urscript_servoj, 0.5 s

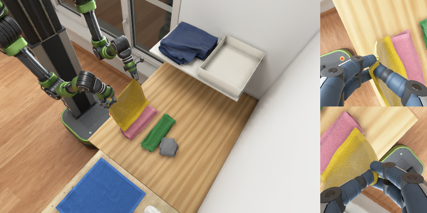R joints -15 16 121 22 -101 156, 515 -62 261, 0 -1 -100, -63 -77 1, 0, tips 0 -4 144, 12 4 147, -12 1 145. L joints -10 6 133 0 -97 161, 495 179 263, 10 19 -98, 91 -41 1, 0, tips 0 6 146, 12 -5 146, -12 -6 147. Torso joints 672. Base. Camera 1077 -370 1241, -30 43 -85, 77 64 5
servoj([-0.2683, 0.2747, 2.1073, 0.3780, -1.7701, 2.7163]) # right
rq_move(255) # right
set_thumb([0.000, -0.004, 0.144]) # right
set_index([0.012, 0.004, 0.147]) # right
set_middle([-0.012, 0.001, 0.145]) # right
servoj([-0.1671, 0.1097, 2.3226, 0.0073, -1.6950, 2.8098]) # left
rq_move(255) # left
set_thumb([0.000, 0.006, 0.146]) # left
set_index([0.012, -0.005, 0.146]) # left
set_middle([-0.012, -0.006, 0.147]) # left
set_torso([0.672])
set_base([0.000, 0.000, 0.0000])

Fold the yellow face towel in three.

servoj([-0.2803, 0.1739, 2.1461, 0.3674, -1.7114, 2.7037]) # right
set_thumb([0.000, 0.023, 0.126]) # right
set_index([0.012, -0.022, 0.132]) # right
set_middle([-0.012, -0.019, 0.133]) # right
servoj([-0.1829, 0.0015, 2.3432, -0.0031, -1.6084, 2.8207]) # left
set_thumb([0.000, -0.026, 0.125]) # left
set_index([0.012, 0.019, 0.132]) # left
set_middle([-0.012, 0.019, 0.132]) # left
set_base([0.000, 0.000, 0.0001])
